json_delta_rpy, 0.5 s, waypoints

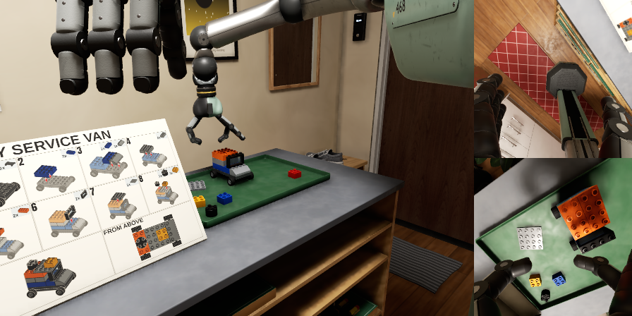R 538 -517 143, -1 -1 -100, -94 -34 1, 51, tips 0 -36 131, 23 102 130, 0 33 133, -23 102 130. L 438 207 394, 0 0 -100, 0 -100 0, 126, tips 0 76 145, 23 -74 147, 0 -74 147, -23 -74 147. Base. Camera 339 474 397, 11 -95 -29, -99 -10 -4

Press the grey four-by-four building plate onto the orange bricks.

{"right": {"position": {"x": 18.1, "y": 15.0, "z": -33.3}, "rotation": {"roll": 0.2, "pitch": -0.1, "yaw": -32.4}, "grip": 0.47, "thumb": {"thumb_x": 0.0, "thumb_y": -3.0, "thumb_z": 5.0}, "index": {"index_x": 0.0, "index_y": 0.5, "index_z": -0.3}, "middle": {"middle_x": 0.0, "middle_y": 4.8, "middle_z": 5.8}, "ring": {"ring_x": 0.0, "ring_y": 0.3, "ring_z": -0.3}}, "left": {"position": {"x": -0.5, "y": -1.8, "z": -0.8}, "rotation": {"roll": 0.1, "pitch": 0.0, "yaw": 0.0}}, "base": {"forward": 0.0, "left": 0.1, "turn_left": 0.0}}
